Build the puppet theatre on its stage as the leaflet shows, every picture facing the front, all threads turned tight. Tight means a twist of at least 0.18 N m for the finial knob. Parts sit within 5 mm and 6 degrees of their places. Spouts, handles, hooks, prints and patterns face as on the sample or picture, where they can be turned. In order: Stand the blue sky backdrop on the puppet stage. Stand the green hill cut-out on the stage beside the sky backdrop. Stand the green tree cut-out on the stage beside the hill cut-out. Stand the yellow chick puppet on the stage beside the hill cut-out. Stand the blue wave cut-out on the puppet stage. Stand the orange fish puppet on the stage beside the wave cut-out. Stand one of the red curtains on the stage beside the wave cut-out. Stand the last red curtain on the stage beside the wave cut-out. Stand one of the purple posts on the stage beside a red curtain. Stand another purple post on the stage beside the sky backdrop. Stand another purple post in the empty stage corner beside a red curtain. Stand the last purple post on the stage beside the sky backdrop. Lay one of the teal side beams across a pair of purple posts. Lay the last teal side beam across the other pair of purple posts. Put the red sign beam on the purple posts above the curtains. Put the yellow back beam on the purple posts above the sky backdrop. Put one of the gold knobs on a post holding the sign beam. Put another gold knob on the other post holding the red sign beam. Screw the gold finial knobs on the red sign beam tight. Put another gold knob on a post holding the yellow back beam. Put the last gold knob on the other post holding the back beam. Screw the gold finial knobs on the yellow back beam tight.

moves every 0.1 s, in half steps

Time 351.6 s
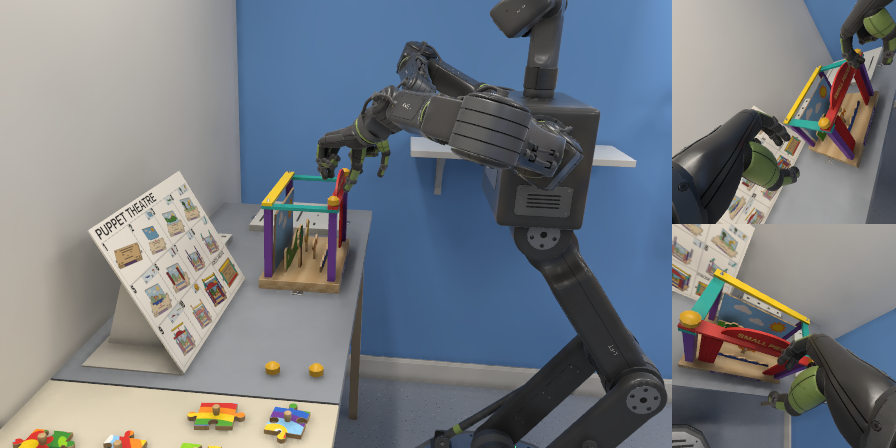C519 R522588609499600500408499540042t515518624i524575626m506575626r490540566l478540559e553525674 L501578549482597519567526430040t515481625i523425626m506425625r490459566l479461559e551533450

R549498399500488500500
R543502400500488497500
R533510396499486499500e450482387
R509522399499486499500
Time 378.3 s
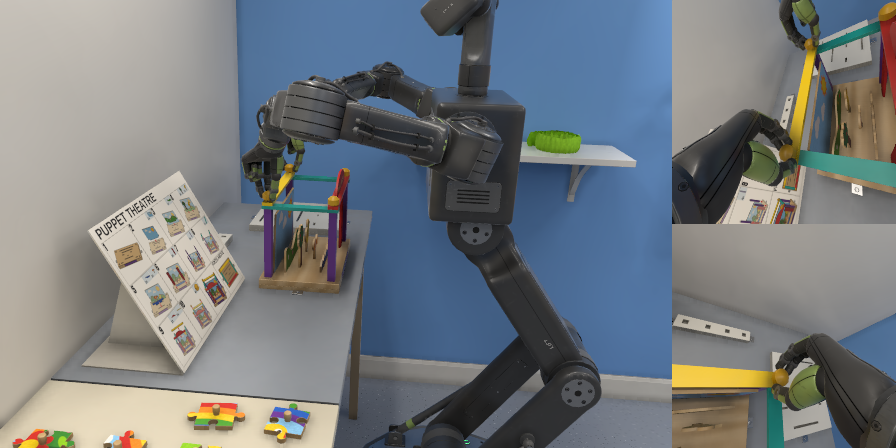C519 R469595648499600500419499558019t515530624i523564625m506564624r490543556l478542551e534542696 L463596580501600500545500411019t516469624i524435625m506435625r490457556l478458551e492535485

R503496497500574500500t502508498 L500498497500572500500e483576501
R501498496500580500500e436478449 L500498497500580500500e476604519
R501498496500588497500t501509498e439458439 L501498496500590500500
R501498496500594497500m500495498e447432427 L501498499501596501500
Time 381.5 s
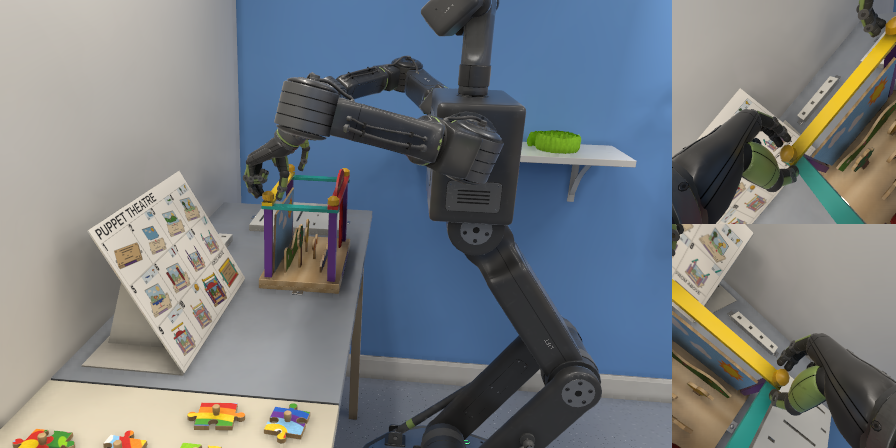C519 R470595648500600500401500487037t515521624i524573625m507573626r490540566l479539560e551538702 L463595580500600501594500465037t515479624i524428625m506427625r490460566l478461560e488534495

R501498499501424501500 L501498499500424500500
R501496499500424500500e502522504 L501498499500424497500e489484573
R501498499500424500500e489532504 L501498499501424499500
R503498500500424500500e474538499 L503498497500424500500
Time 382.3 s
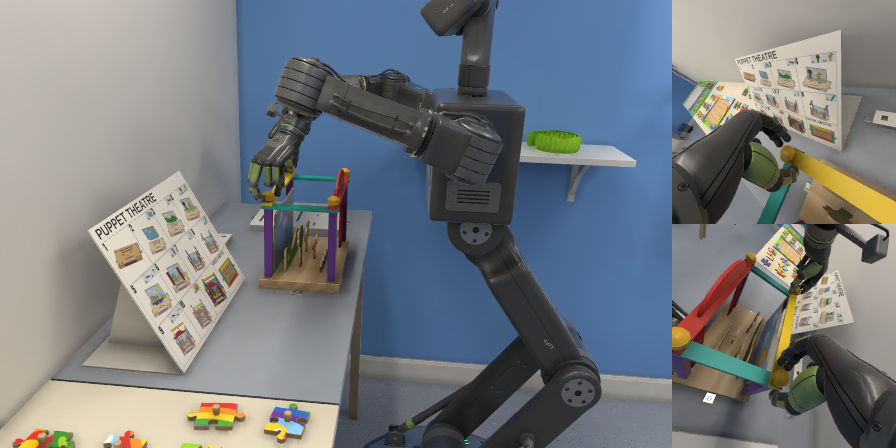C519 R470595648501600501482501402037t515521624i524573625m507573626r490540566l479539560e540548700 L462595580499600500560500580037t515479624i524428625m506427625r490460566l479461560e487528527

R501498496499408501500 L503496500501408501500e501524554
R503498497501418501500 L503498497500422500500
R503496497501446501500 L502500494501448499500
R503496497501478499500 L503498497500480500500
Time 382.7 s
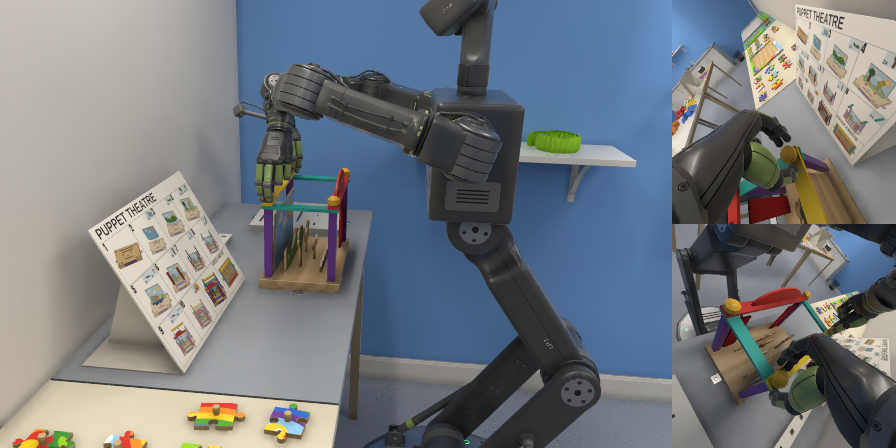C519 R470595648500600500539500408037t515521624i524573625m507573626r490540566l479539560e527548692 L462595580499600500507500600037t515479624i524428625m506427625r490460566l479461560e486533536

hold
L504496498500500500500
R503498500501502501500
hold
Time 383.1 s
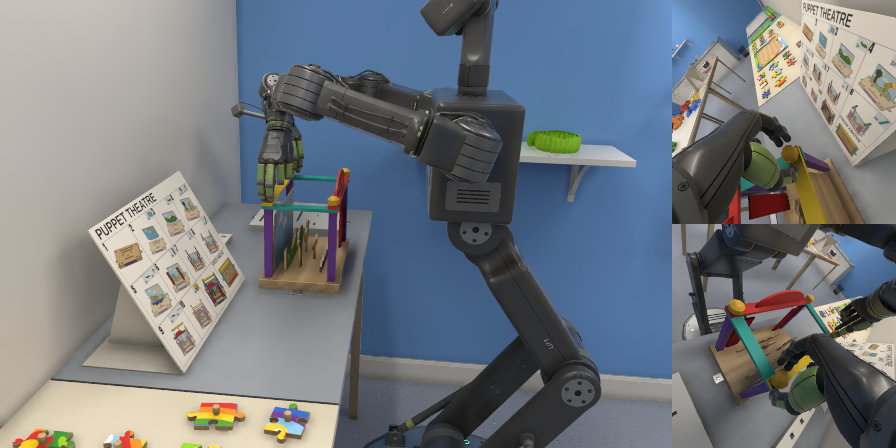C519 R470595648500600500541500409037t515521624i524573625m507573626r490540566l479539560e526548692 L462595580499600499505501600037t515479624i524428625m506427625r490460566l479461560e486533536

L500500497
L498500496
hold
R503498497 L503498497
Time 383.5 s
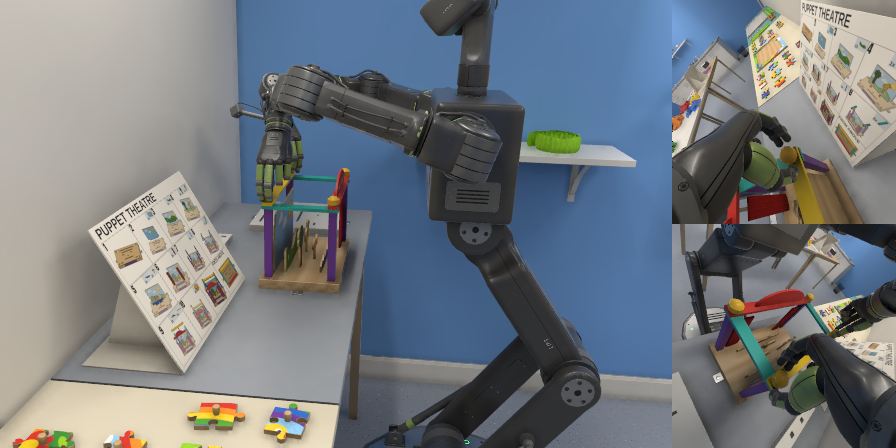C519 R470595648500600500541500409037t515521624i524573625m507573626r490540566l479539560e526548692 L462595580499600500505500600037t515479624i524428625m506427625r490460566l479461560e486533536

hold
hold
R500498497t500508500i500492500m500494500 Lt500493500i500505500m500505500
Rt500510500i500490500 L501500499t500490500
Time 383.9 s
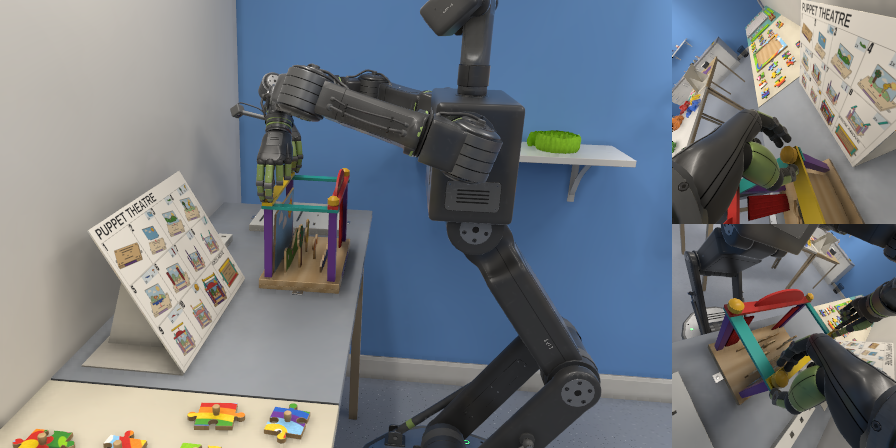C519 R470595648500600500541500409029t515525624i524569626m507569626r490540566l479539560e526548692 L462595580499600500505500600031t515476624i524430625m506430625r490460566l479461560e486533536

R501498499t500504500i500495500m500494500 Lt500496500i500505500m500505500
R501498499t500501500i500496500m500495500 Lt500497500i500505500m500505500
Rt500503499i500499499m500498499 Lt500498500i500505500m500505500
R503498497500504500500t501511497i499494498m499495497r500500497l500500498 L503498497501504501500i500501499m500501499l500500499
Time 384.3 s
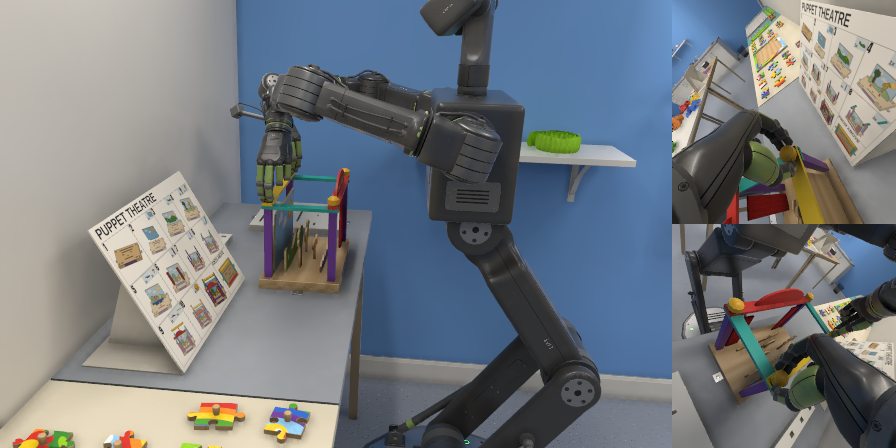C519 R469595648500600500541500409021t515528624i524564625m507565625r490540566l479539560e526548692 L462595580499600500505500600022t515472624i524436626m506435626r490460566l478461560e486533536

R503498497500524500500t501517495i499493497m499493496l500500497 L503498497501524501500t501490498i499503499m500503498r500499498l501499498e496504489
R503498497500548500500i499493498m499492497r500500497l501500497 L503498497500548500500t501484495i499506498m500506497r500500497l501500497e502484483
R503498497500572500500r500500497l501501497 L503500497500574500500i499507498m500507497r500500497l501500497
R503498497501592501500r500500497 L503498497500592500500t500486496i499508498m500508498r500500497l501500497e503468454
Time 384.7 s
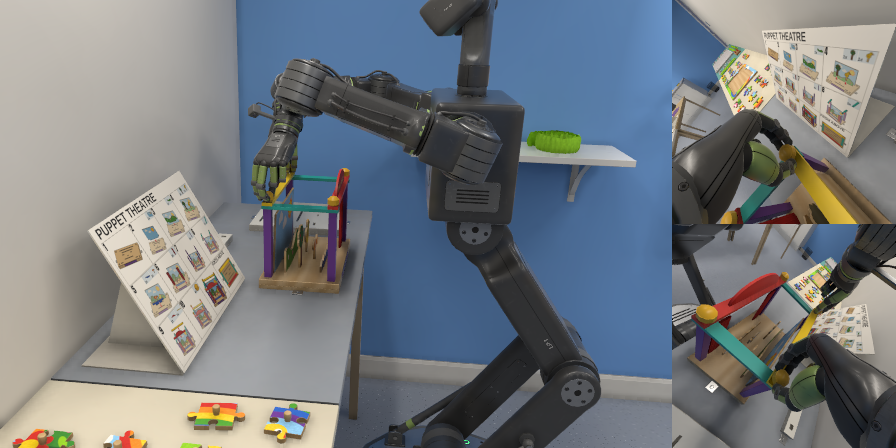C519 R469596648501600501499501400018t514530624i524562624m506565625r491540562l479540556e534549697 L462596581499600500548500588019t516469624i524436625m506435624r490460563l479461557e486530531

R500498497501600501500r500500497l500500498 L502498494500598500500i499508498r500500497
R500498497499602501500r500500497l500500498 L501498496500600500500r500500497l500500498
R500498497499594501500e558492519 L501498496500594500500t500485495r500500497l500500498e504490429
R501498496499586501500t503514496r499501498l500501498 L501500496501586501500
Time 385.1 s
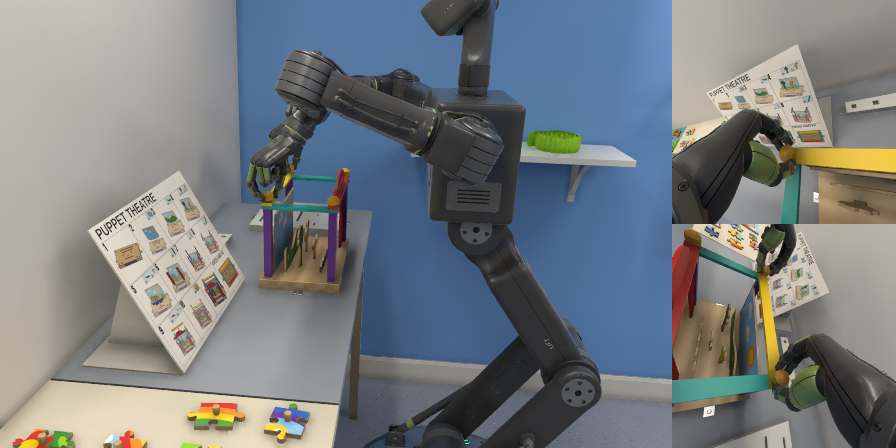C519 R469596648500600501432500427018t514530624i524562624m506565625r491540559l479540553e549547703 L462596580500600500594500533019t516470624i524436625m506436625r490460559l479461554e487526516

R501498496500582500500 L501498496501580501500r500499497l500499498
R500498497500580500500 L500498497500578500500e507508429
R501498499500580500500r500501498l500501499 L500500497500578500500
R501498499500582500500 L500500497500580500500r500499499l500499499
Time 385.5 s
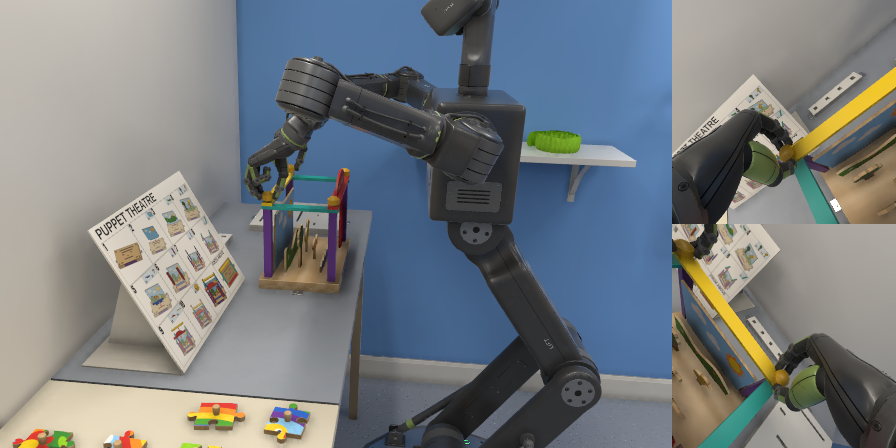C519 R469595648500600500402500479018t515530624i524562624m506564625r490541557l478541552e552546704 L462596580500600500596500473019t516469624i524436625m506436625r490459557l479460552e489527500

R501498499500586500500e461496487 L500500497500584500500e514522433
R500498497500586500500t502515496r500502499 L500500497500584500500
R500498497500580500500 L500498497501578499500r499499499l500499499
R500498500500574500500 L500500497501574499500
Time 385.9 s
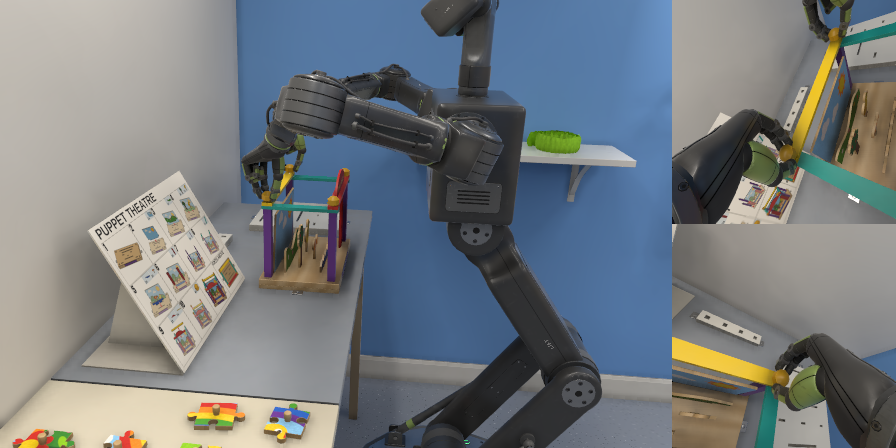C519 R469595648499600500408499539018t515530624i524562624m506564625r490543556l478542551e541544700 L462596580501600500563500422019t516469624i524436625m506436625r490458556l478458551e491532488

R501498499500574500500e435478464 L500500497500572500500
R501498499500572500500e437474460 L501498499500570500500
R501498499500572500500 L501498499500572500500e483576501
R501498499501580499500e436476449 L501498499500580500500e477604514
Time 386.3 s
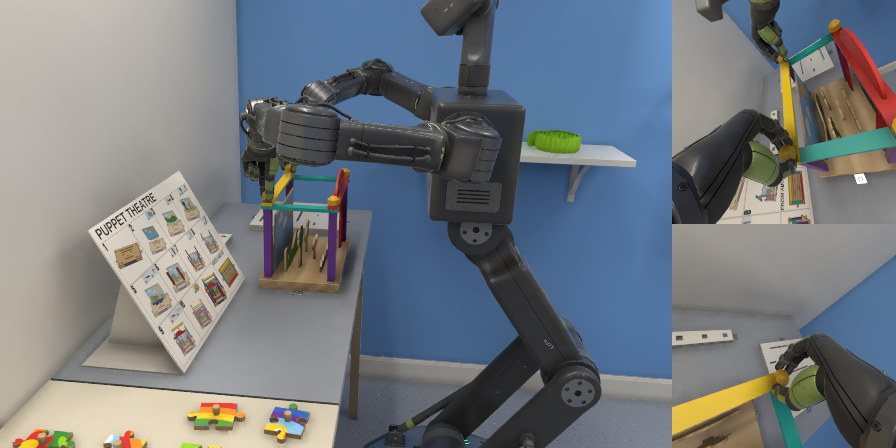C519 R469595648499600500443499582018t515530624i524562624m506565625r490543556l478542551e528539692 L462596580501600500514499401019t516469624i524436625m506436625r490458556l478458551e490543485

R501500496500588497500e438452434 L501500496500588500500
R503500497500594500500e447434427 L500500497501596501500
R503498500500598500500e457436425 L501498499501600501500
R503498500500594500500e462462437 L503498500499594501500
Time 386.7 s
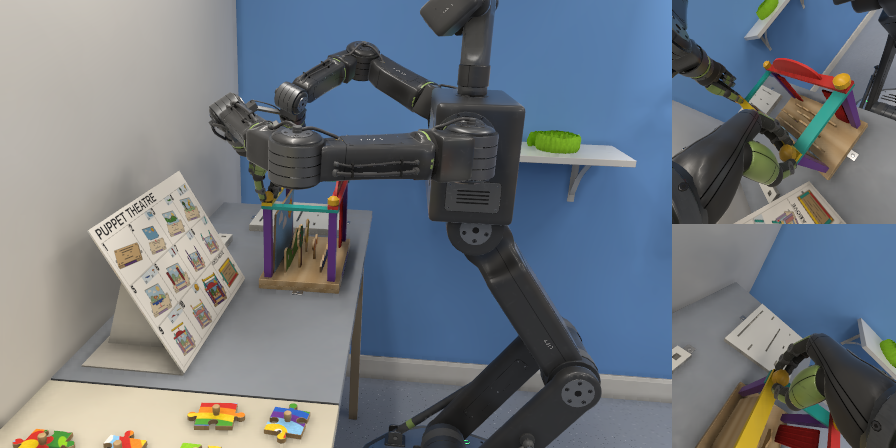C519 R469595648500600501512499599018t515530624i524562624m506565625r490543556l478542551e517527677 L462596580501600500445501417018t516469624i524436625m506435625r490458556l478458551e484555497

R501498499500582500500t501514496e471480451 L503500500499584501500
R503498500500554500500 L503498500500556500500
R503498500500522500500 L504498498500522500500
hold
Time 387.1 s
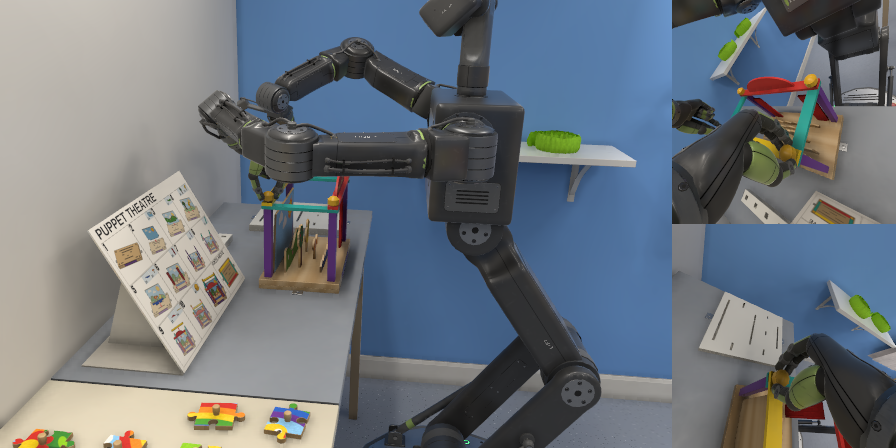C519 R469595648500600501544499590018t515530624i524562624m506565625r490543556l478542551e513525670 L462596580501600500420501440018t516469624i524436625m506435625r490458556l478458551e482555508

R503498497 L503498497499500501500
Rt501513496m500494498 Lt499487496i499506498r500499500
R503498497500496500500t500506498i499497499m500497499 L501498499499498501500t500494499i500503500m500503499
R503498497499492501500t500499500i500501500m500501500 L501498499500494500500t500501500i500499500m500499500r500501500
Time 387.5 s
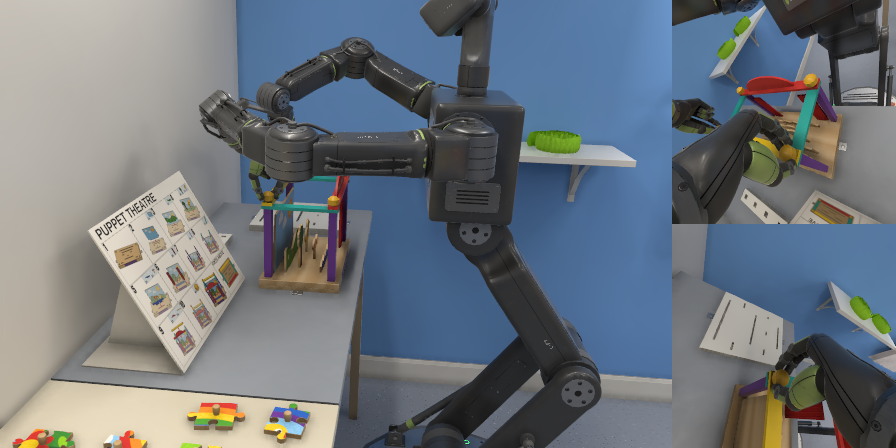C519 R469595648500600501542499591019t515530624i524563625m506565625r490543556l478542551e513525670 L462596580501600499421500439020t515470624i524436625m506435625r490457556l478458551e482555508

R504498498499490501500t500497500i500503500m500502500 L501498499500490500500t500502500i500497500m500497500r500501500
R504498498500488500500t500496500i500504500m500504500 L503498497501486501500t500504500i500495500m500495500
R501498499500474500500t500492500i500508500m500508500r500499502l500499502 L504498498501474501500t500508500i500492500m500493500r500500503l500501501
R501496499500456500500m500506500r500498506l500499503e513488509 L501498499500456500500i500494500r500501504l501502505
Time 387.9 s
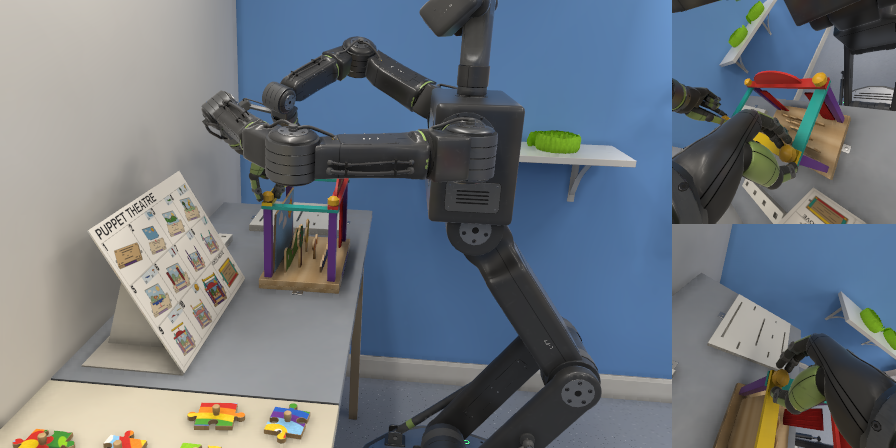C519 R469595648500600500526500597032t515524624i524569625m506572625r490542557l478541552e514524672 L462596580501600499432500426032t515476624i524429625m506429625r490458557l478459551e483555504

R504496498501434501500r500499505 L501496499500434500500r500501508l500502504
R504496498501414501500r500499503l501497504 L504496498500414500500l501502506
R504496498500408500500r500500502l501498503e545496545 L504496498500408500500
R504496498500412500500i500501501r500500502l501499503 L503496500500410500500r500500502l501500504e523462443
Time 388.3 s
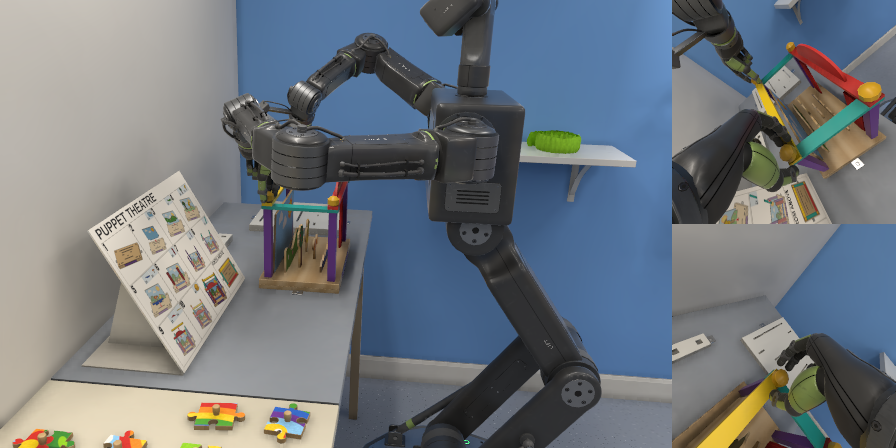C519 R469595647500600500463499593037t515521624i524572625m506573625r490541562l479538557e522522680 L462596580501600499489499401037t515479624i524427625m506427625r490459564l479461558e487553490

R503498500500416500500r500500502 L503496500501414501500r500500502l500500502
R503500500500420500500r500500502l500500502e556534560 L503498500503418500500
R501500501500422500500m501500500r500500502 L501498501501422499500
R501500501500424500500 L501498501501424499500e505448510
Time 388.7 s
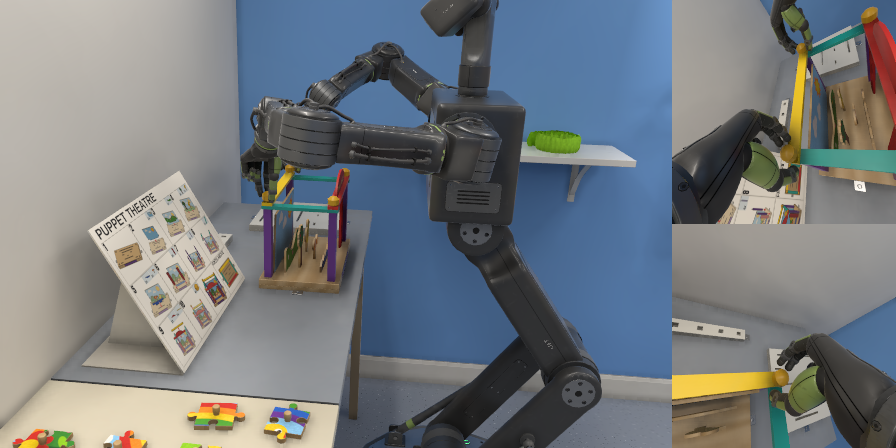C519 R469595648500600500416500555038t515521624i524573626m506573625r490541565l479538559e535528692 L462596580501600500548500412037t515479624i524427625m506427625r490459566l478461559e490544484

R501496499500426500500r500499501l500501501 L503498500500424500500
R503496500500426500500r500499501 L503498500500424500500
R503498500500422500500 L503498500500422500500
R501498499499420501500 L501498499500418500500e485476556
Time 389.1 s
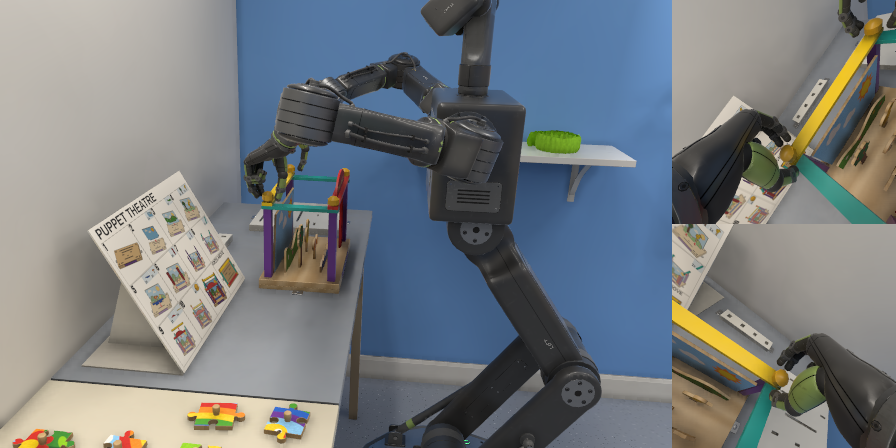C519 R469595648500600500400500500038t515521624i524573626m507573625r490540566l479539560e548535701 L462595580500600500589500454037t515479624i524427625m506427625r490459566l478461559e489536490

R501498499499420501500 L501498499500418500500
R503498500500424500500 L500498500500422500500
R501498499501426501500 L501498499501424499500e487486572
R500498497501424501500e492526503 L503498497501426499500
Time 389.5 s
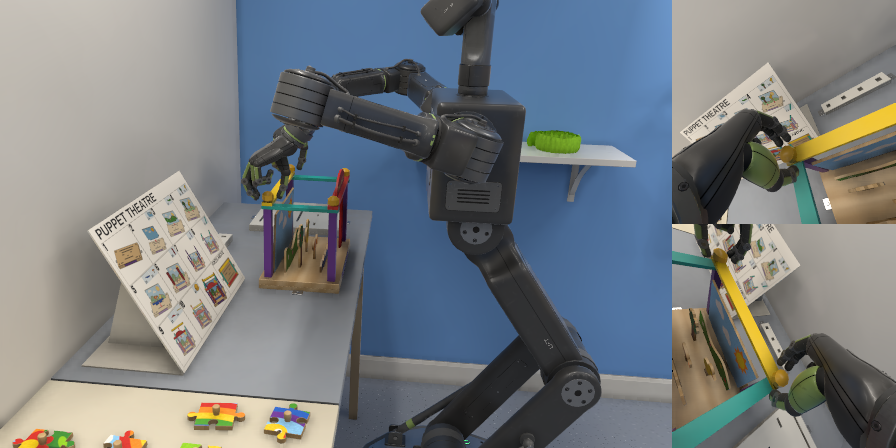C519 R469595648500600501416500445038t515521624i524573626m507573625r490540566l479539560e553540703 L462595580500600501599500511037t515479624i524427625m506427625r490459566l478461559e486532505

R501496499500422500500e476542500 L503498497500424500500
R504498498500418500500e464542495 L501498499500418500500
R504498498500410500500 L500498500500410500500e501494581
R503498497500402500500 L501500499499404499500e512476586
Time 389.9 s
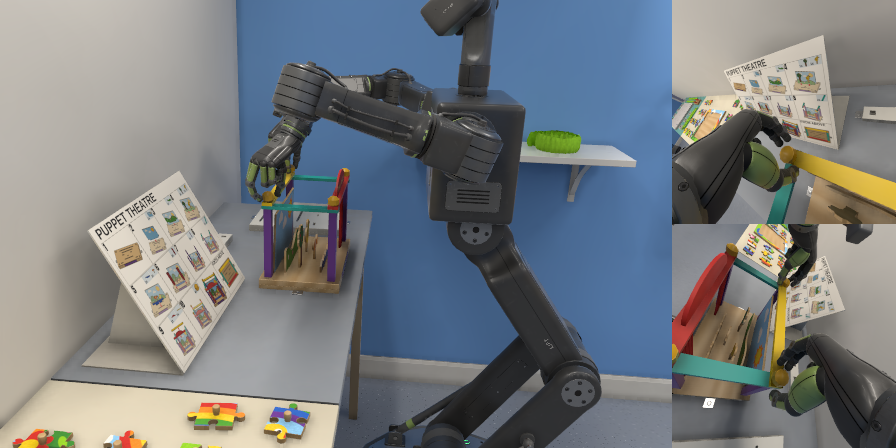C519 R470596648501600500467501406038t515521624i524573626m507573625r490540566l479539560e545547702 L462596580500600500572500570037t515479624i524427625m506427625r490459566l478461559e485531521

R501496496500400503500 L503498497500402500500e516474581
R501498496501404501500 L503496497501406501500
R501498496500414500500 L503496497500416500500e492546539
R501498496500436500500 L501498496500438500500
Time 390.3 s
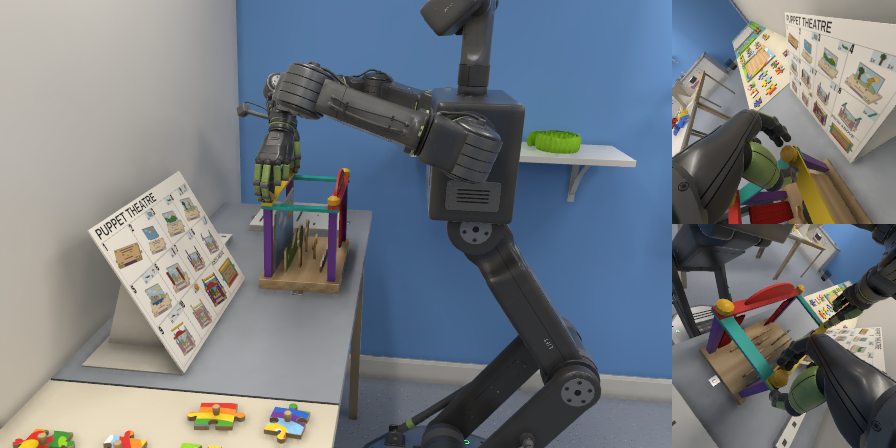C519 R469596648500600500534500406038t515521624i524573626m507573625r490540566l479539560e529548694 L462595580499600500513500599037t515479624i524427625m506427625r490459566l478461559e486532534

R503498497501470501500 L501500496500470500500
hold
R504496501500500500500
hold
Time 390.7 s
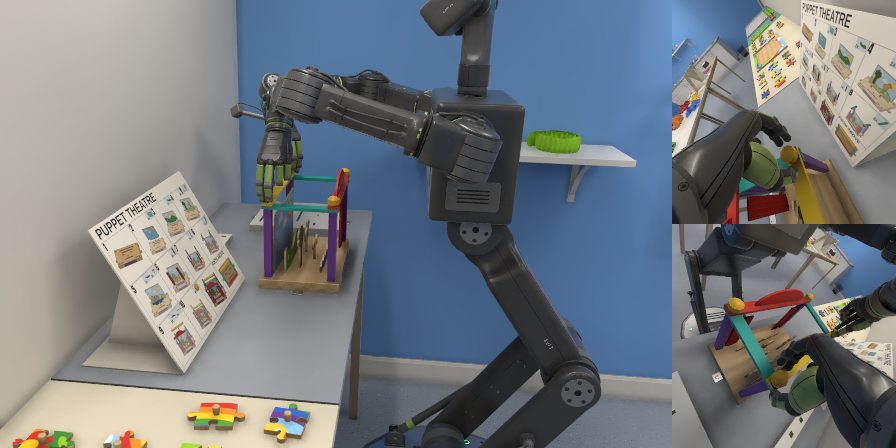C519 R470595648500600500541500409038t515521624i524573626m507573625r490540566l479539560e526548692 L462595580499600500505501600037t515479624i524427625m506427625r490459566l478461559e486534536

hold
hold
hold
R503500497
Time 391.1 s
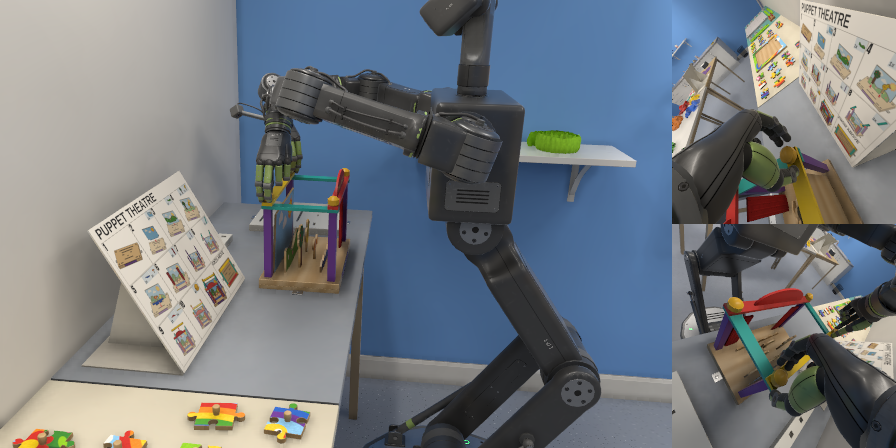C519 R469596648500600500541500409038t515521624i524573626m507573625r490540566l479539560e526548692 L462595580499600500505500600037t515479624i524427625m506427625r490459566l478461559e486534535

hold
hold
hold
R501496499t500510501i500494500m500490500 Lt500490500i500510500m500510500
L503500497t500496500i499502500m500502500
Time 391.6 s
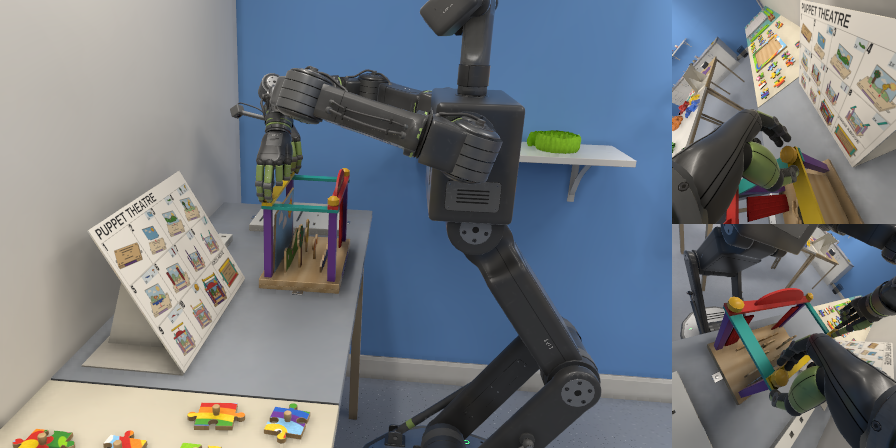C519 R469596648500600500541500409034t515522624i524572626m507571625r490540566l479539560e526548692 L462595580499600500505500600033t515477624i524429625m506429625r490459566l478461559e486534535

R503496497t500504500i500494500m500495500 Li500503500m500504500
Rt500501500i500496500 Lt500497500i500504500m500505500
Rt501507498i499497499m499497499l500500499 Lt500497500i500505500m500505500
R504496498503504500500t501514496i499494498m499493498r500500497l500500497 L501498499500504500500t500497500i500504500m500504500
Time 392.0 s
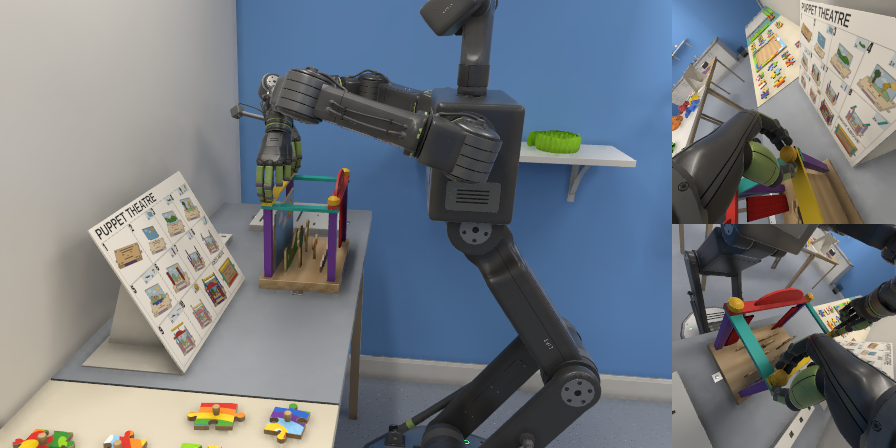C519 R469596648500600500541500409022t515528625i524565625m507565625r490540566l479539559e526548692 L462596580499600500505500600022t515473624i524435625m506435626r490459566l478461559e486534535

R503498497503524500500t502518495i499493498m499491497l501500497 L501498499500524500500m500502499
R503498497500548500500r500500497 L503498497500548500500t500492498i499504499m500505498r500500498l501500499e505476486
R503498497499574501500m500491497r500500497l501501498 L505498497501572501500t501486496i499506498m500507497r500500497l501500497
R503498497500592500500i499494498l500500498e572498539 L504498498501592501500t501484495i499507498m499508497e503468454
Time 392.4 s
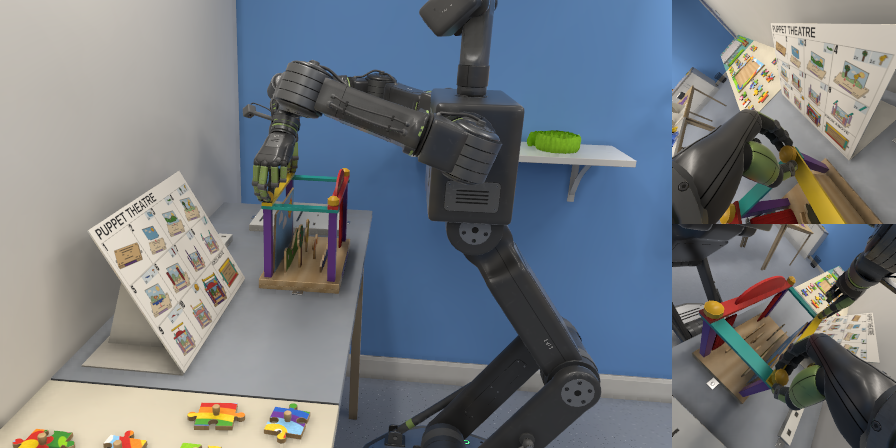C519 R469596648500600501507501400019t515530624i524564625m506564625r490540562l479540556e534548697 L462596580499600500539500592019t516471624i524437625m507437625r490459564l479461558e486530531

R503498497500600500500r500500497l500500498 L503498497500600500500t500490497i499504498m499505498r500500497l501500497
R501498496500600500500t502515496m500492497r500500497l500500498 L501498496500600500500t499489497i499505498m500506497r500500497l501499497
R501498496499594501500t501514496i499495499l500501498 L501498496500594500500t499491498i499504499m500505498e504488429
R501498496499586501500r500501498l500501498 L501498496500584500500t499489497i499505499m500506498r500500497l500500498
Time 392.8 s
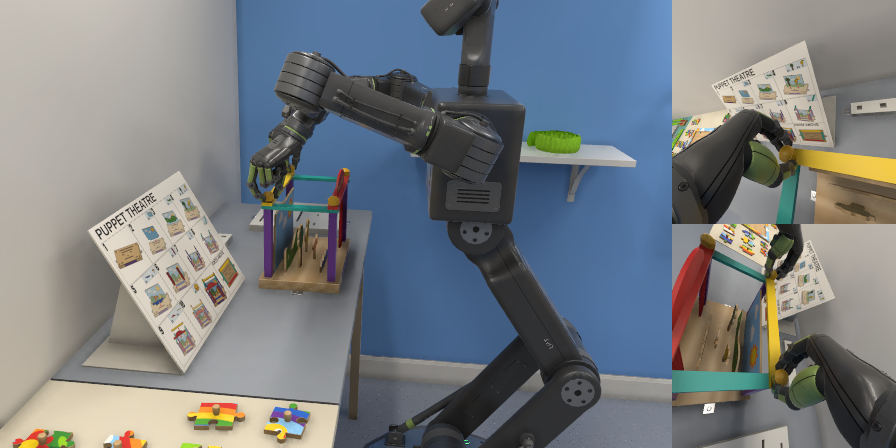C519 R469596648500600500438500421019t515530624i524563625m506564625r491540559l479540553e549548703 L462596580500600501591500541019t516471624i523437625m506437625r490460561l479460554e487526516

R500498497500582500500t502513496i499496499m500493497l500501498e526488507 L503498497500580500500t499490497m500505498l500500498
R500498497500580500500r499501498 L501498499500578500500t499488497m500506498r500499497l500500498
R501498496500580500500t502511497m500494498r499501499l500501499 L500498497500580500500t499486496i499507498m500508497l500499498e511510427
R501498496500582500500 L501498496501582501500r500499498
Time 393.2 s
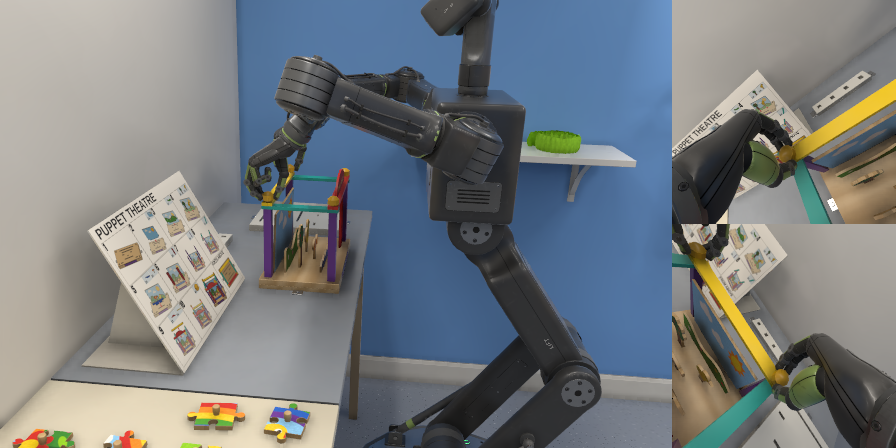C519 R469596648500600500404500471019t514530624i523563625m507564625r490541557l478541551e552545704 L462596580500600500598500481019t516471624i523437625m506437625r490459558l479460552e489527500

R501498499500588500500t502513497m499493498r500502499e459492486 L501498496501586501500t499485496i499508498m500509497r500499498l500499499
R500498497500586500500 L501498496500584500500l500499499
R500498497500580500500 L500498497500576500500
R501498499501576499500 L500498497501572499500
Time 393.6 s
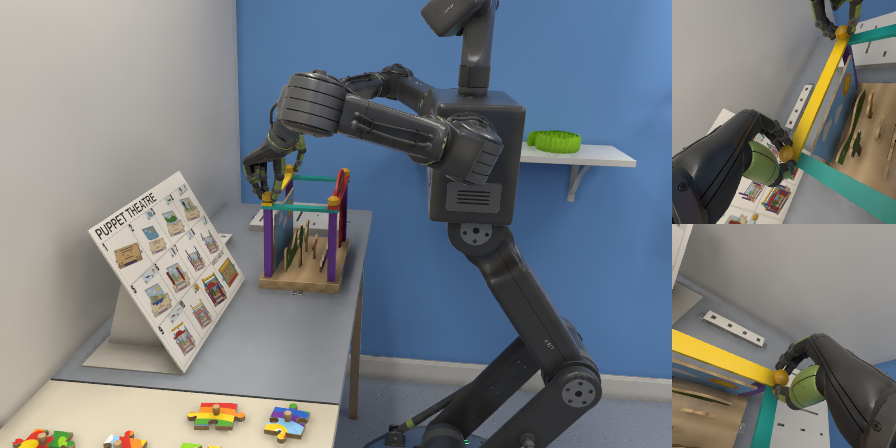C519 R469595648499600500406499533019t514530624i523564625m506564625r490543556l478542551e542543700 L462596580500600500568500427019t516471624i523438625m506437625r490458556l478459551e491533488

R501498499501572499500t503511497i499497499m500494497 L500498497501572499500t499487496i500506498m500507497r499499500
R501498499501572499500t502510497e435474459 L500498497500570500500t499489497i500505499m500506498
R501498499501572499500t502509497 L500498497500570500500t498490497i500504499e483568504
R501498499500580497500t502510497i500496499e434476447 L500498497500578497500e478602518
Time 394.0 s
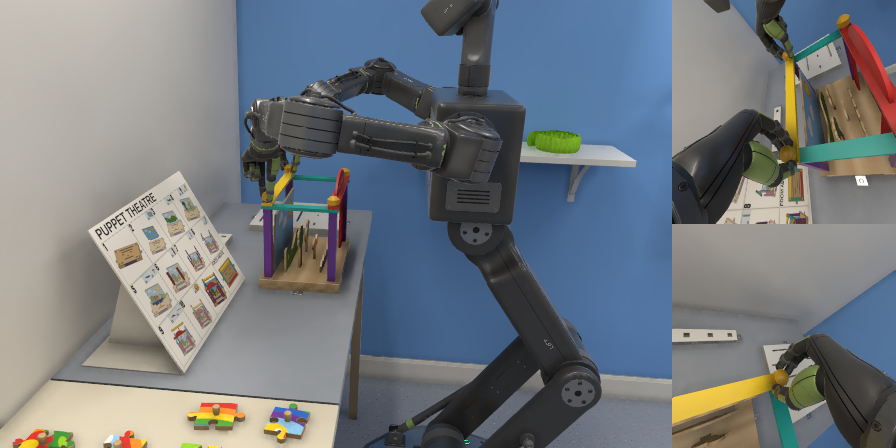C519 R469595648499600500436499577019t514530624i523564625m506564625r490543556l478542551e528538692 L462596580500600500521500402019t516471624i524437625m507436626r490457556l478459551e490543485

R503500497500588497500t502513496i500495498m500493497e439458439 L500500497500588497500t498492498i499503499m499505498
R503500497501596499500t502516495i499494498m500492497e446436425 L500500497500596500500
R501498499501600499500e453436421 L501498499500600500500t498493498
R501496499500594500500m500491497e462464437 L501498499499594499500t498492498i499505499m500506498
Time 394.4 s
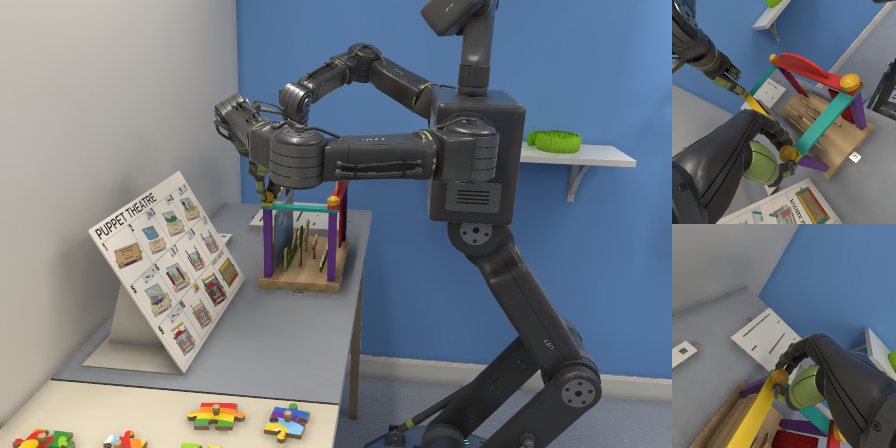C519 R469596648500600501503499600018t515531624i523564624m506564625r490543556l478542551e517527677 L462596580500600500452500412019t516470624i524436625m506436626r490457556l478459551e484555497

R501498499500582500500e472482454 L501500499499584499500t498491498
R503498500500554500500e484484467 L503498500499556499500i499506498m500507497
R503496500500522500500 L503498500499522499500i499505498
Lt498492498m500506498
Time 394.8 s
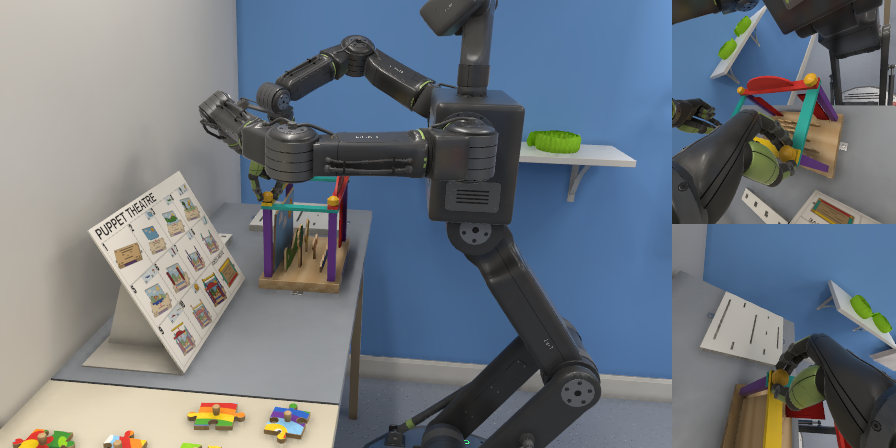C519 R469596648500600501543500590019t515530624i523564625m506564625r490543556l478542551e513523670 L462596580501600500421500439019t515471624i524437625m506436625r490457556l478459551e482555508

hold
Lt499493498i500503499m500505498
Lt499494498
hold
R503496500 Lt499492498
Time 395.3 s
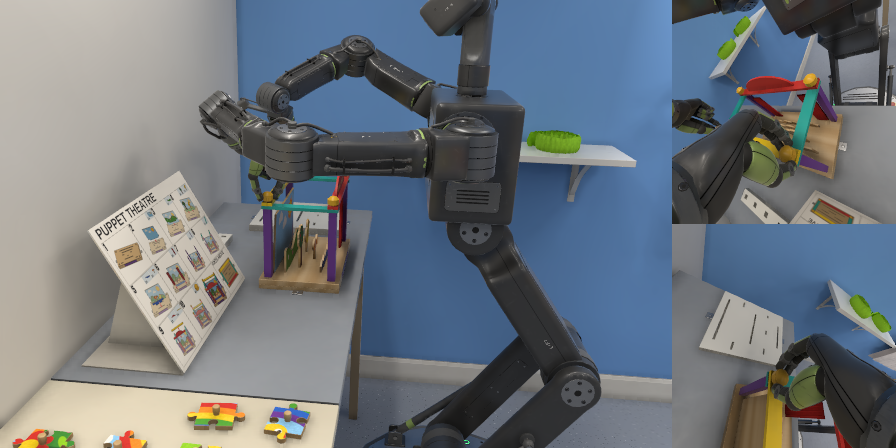C519 R469596648500600501543500590019t515530624i523564625m506564625r490543556l478542551e513523670 L462596580501600499421500439020t515471624i524437625m506436625r490457556l478459551e482555508

R504496501 Lt499490498i499504499m500506498
Lt499489497
hold
Lt499491498
Rt501510497i500496499m500494498 Lt500494498i500503499m500504498
R503496500500496500500t500502500i500499500m500499500 L501498499500496500500t500499500i500501500m500501500
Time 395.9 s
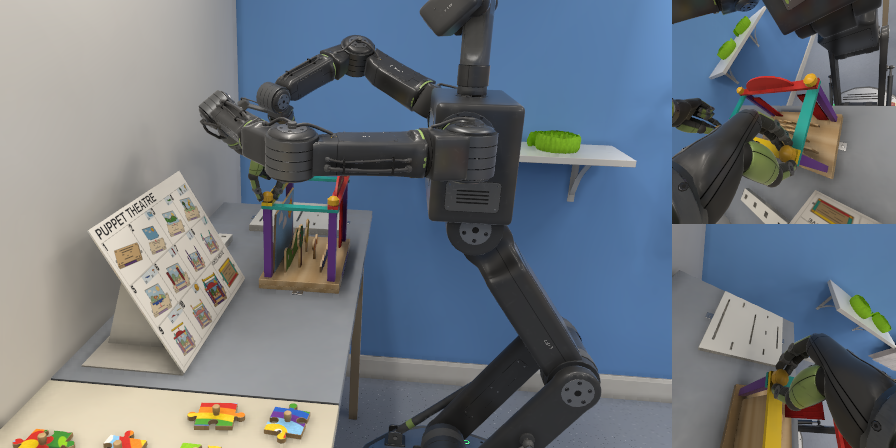C519 R469596648500600501543500590019t515530624i523564625m506564625r490543556l478542551e513523670 L462596580501600499421500439019t515471624i524437625m507436625r490457556l478459551e482555508

R503496500500490500500t500499500i500502500m500501500 L501496499500492500500t500502500i500498500m500499500
R504496498501488501500t500497500i500504500m500504500 L501496499501490501500t500504500i500496500m500497500
R503498497500482500500t500494500i500507500m500507500r500500501l500500501 L501498499501482501500t500507500i500493500m500493500r500500501l500500501
R501498499500466500500t500492500i500507501m500507500r500500503l501498503 L504498498500466500500i500492500m500492499r500501502l500501503
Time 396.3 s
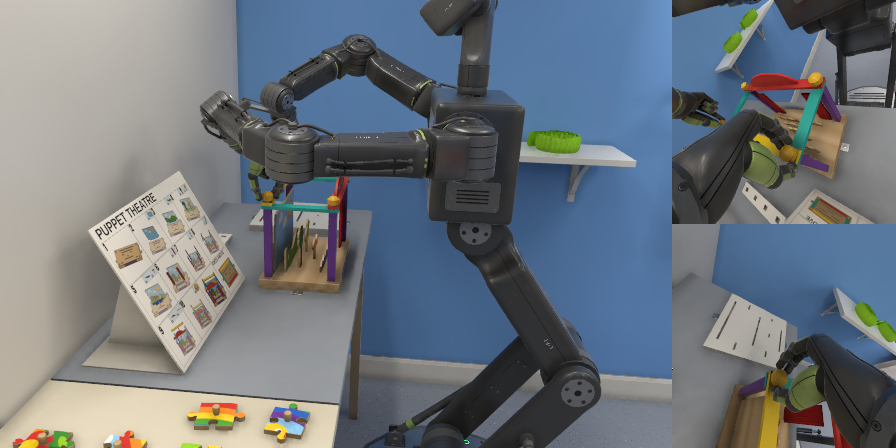C519 R469595648500600501534499594027t515526624i524568625m506568625r490543556l478542551e514523671 L462596580501600500427500432028t515475624i524433625m507432626r490457556l478459551e482555506

R501496499500446500500t500494500r500499504l500499503 L503498497500446500500t500504500m500495500r500502506l501503504
R504496498500424500500t500497500r500498506l500498505 L503496497500424500500r500501504l501502505
R505498497500408500500r500498505e542492543 L504496498500408500500
R504498498499406501500r500500503l500500503 L503496500500406500500r500500502
